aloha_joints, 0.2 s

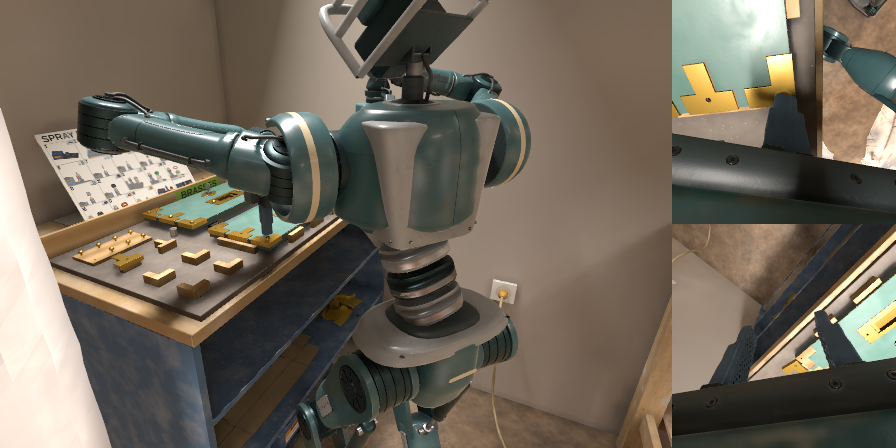R joints 107 41 -80 117 -69 103 -101, 359 -139 228, 0 0 -100, 0 100 0, 60. L joints 114 57 -117 139 -86 77 4, 302 199 78, 0 1 -100, -96 -27 -1, 0. Torso joints 373. Base. Camera -559 440 461, 83 -41 -39, -44 -90 -1
[1.998, 0.995, -2.041, 2.419, -1.503, 1.337, 0.069, 0.00, 1.863, 0.723, -1.395, 2.034, -1.200, 1.799, -1.771, 0.55, 0.373, 0.000, 0.000, 0.000]

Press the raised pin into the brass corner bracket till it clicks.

[1.993, 0.994, -2.044, 2.419, -1.510, 1.333, 0.071, 0.00, 1.863, 0.723, -1.395, 2.034, -1.200, 1.799, -1.771, 0.55, 0.373, 0.000, 0.000, 0.000]
